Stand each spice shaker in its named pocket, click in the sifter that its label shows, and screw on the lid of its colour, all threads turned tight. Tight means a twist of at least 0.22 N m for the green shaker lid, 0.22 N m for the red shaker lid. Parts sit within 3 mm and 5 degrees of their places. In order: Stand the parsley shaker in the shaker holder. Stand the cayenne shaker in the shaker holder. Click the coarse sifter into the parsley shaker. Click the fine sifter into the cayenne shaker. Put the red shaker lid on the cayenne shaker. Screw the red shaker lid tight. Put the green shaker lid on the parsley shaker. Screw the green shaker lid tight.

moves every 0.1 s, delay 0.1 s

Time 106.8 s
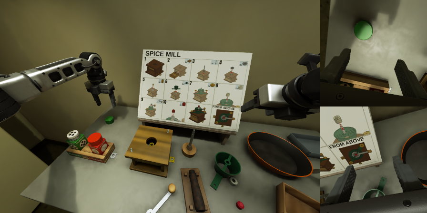C535 R577554318514579560597500477061e627522243 L430581363500600500600500494073e403533297

L492526507500453501500
L492525506500455501500
L493523506500458500500
L493519505500467500500
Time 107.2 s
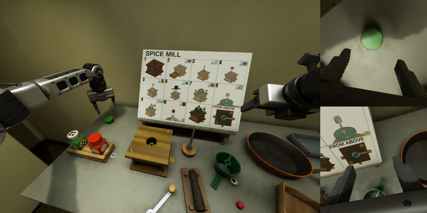C535 R577554318514579560597500477061e627522242 L427592366500600500580500559073e405538298

L495513503500477500500
L498506502501488500500
hold
hold
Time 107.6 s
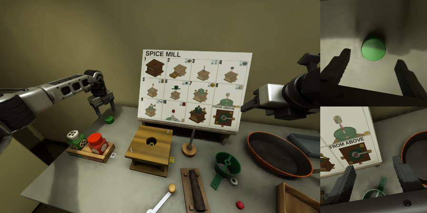C535 R577554318514579560597500477061e627522242 L425598368500600500553500585073e406540298

hold
hold
L500499499
hold
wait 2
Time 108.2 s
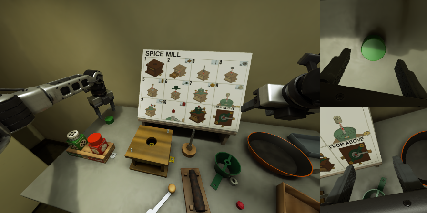C535 R577554318514579560597500477061e627522243 L425598368500600500553500584073e406540298

L499511500500500500485
L498521500
L498524500
L499520501
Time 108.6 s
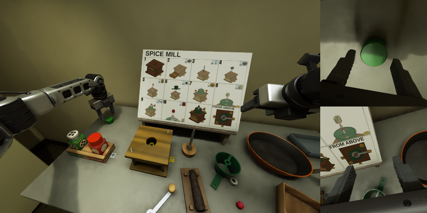C535 R577554318514579560597500477061e627522242 L424604368500600500553500585058e406542298

L500518500
L500515500
L499508500
hold
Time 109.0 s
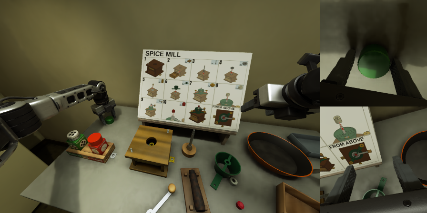C535 R577554318514579560597500477061e627522242 L424611368500600500553500585058e407546298

L500500500
L500500500500500500482
hold
hold
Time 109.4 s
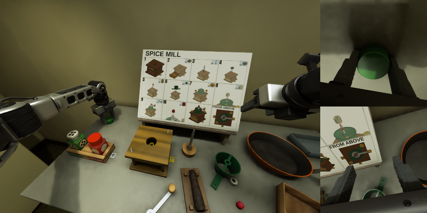C535 R577554318514579560597500477061e627522242 L424611368500600500554500584046e407546298

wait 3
L500489499500499500500
L500478498500497500500
L499470495500492500500
L499469492499487500500
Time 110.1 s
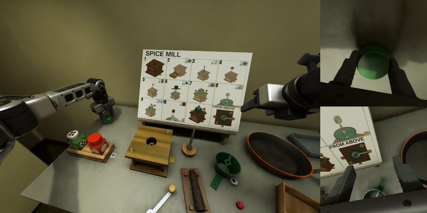C535 R577554318514579560597500477061e627522242 L424606367500600500552500586047e406544297

L498469491499484500500e489484494
L498470490500483500500e488483494
L498471489500483500500e488486492
L498471488500483500500
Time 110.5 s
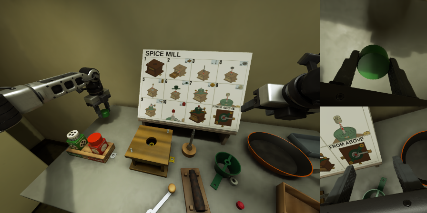C535 R577553318514579560597500477061e627522243 L423593364500600500532500595047e401537295

L497473488500482500500
L497476486499482500500
L497480483499482500500
L496484480500483500500
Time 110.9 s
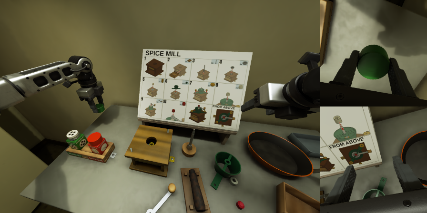C535 R577553318514579560597500477061e627522243 L422581358500600500505500600047e396533291

L495489477500483500500
L495494474500482500500
L495497472500482499500
L494499470499483499500
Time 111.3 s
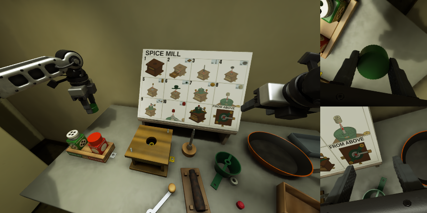C535 R577553318514579560597500477061e627522243 L420576348499600501479499598047e389531284

L494501469499483500500
L494502469499482500500
L494501470500483500500
L495501473500485500500
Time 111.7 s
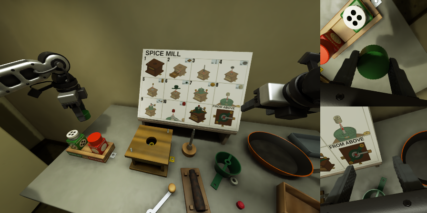C535 R577553318514579560597500477061e627522243 L418576337500600501457499590047e381532273

L497501479499488500500
L498501486499491500500
L498501493
hold
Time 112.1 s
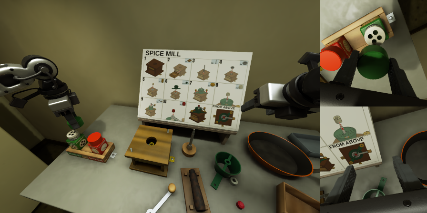C535 R577553318514579560597500477061e627522243 L416576326500600500439500580047e377533266

hold
hold
L497502498500497500500
L494505495500495500500
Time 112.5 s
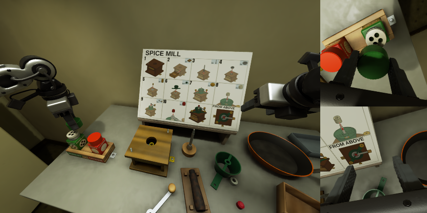C535 R577553318514579560597500477061e627522243 L415576325500600500437500578047e377533265

L491508492500493500500
L490510491500493500500
L493510494500495500500
L496510497500497500500
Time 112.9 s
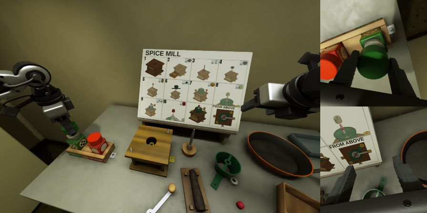C535 R577553318514579560597500477061e627522243 L412579322500600500431500572047e375533261

L498509498
L500507499
L500507500
L500509501
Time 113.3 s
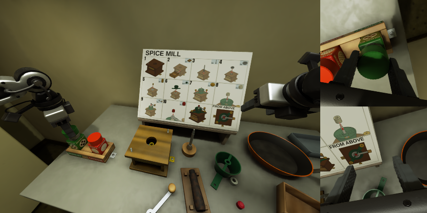C535 R577553318514579560597500477061e627522243 L411583321500600500429500570047e374534259

L500510500
L500510500
hold
L500503500
